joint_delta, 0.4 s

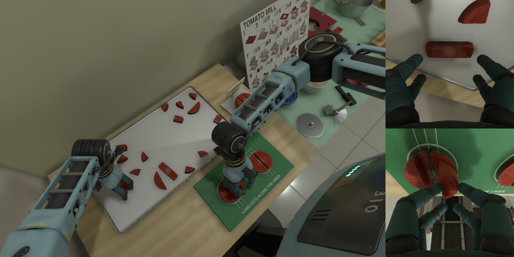R joints 66 15 -104 102 -87 76 -4, 214 12 918, -50 0 -87, 0 -100 0, 21, tips 19 -18 131, 19 19 131, -19 12 130, -19 -13 130. L joints 84 45 -118 80 -94 69 -111, 478 331 895, -12 19 -97, -85 -52 0, 81, tips 18 49 131, 19 -49 131, -19 -49 131, -19 48 131. Torso joints 825. Base. Camera 247 207 1554, 31 -29 -90, -64 -76 2

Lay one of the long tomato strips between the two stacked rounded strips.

R485495488478487487486485t500503499i500494498m500500500 L472479500465499479494501t500500500i500500500m500500500r500500500 B500500500
